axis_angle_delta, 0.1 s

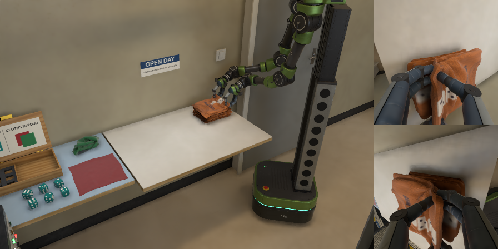R 594 -89 899, 37 34 -87, -59 -64 -50, 2, tips 0 -9 142, 12 10 144, -12 11 145. L 496 18 898, 38 34 -86, 73 47 50, 2, tips 0 8 141, 12 -11 145, -12 -11 144. Base. Camera 380 2092 1981, 17 -84 -52, -98 -19 -1

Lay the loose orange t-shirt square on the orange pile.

right position: -0.2 -0.1 -0.3; rotation: 0.93 -0.33 -0.18 0.1; gripper: 0.0; thumb: 0.0 2.2 -1.3; index: 0.0 -1.8 -0.9; middle: 0.0 -2.0 -0.9
left position: -0.2 -0.1 -0.2; gripper: 0.0; thumb: 0.0 -2.1 -1.2; index: 0.0 1.9 -0.9; middle: 0.0 1.9 -0.9
base: 0.0 0.0 0.0
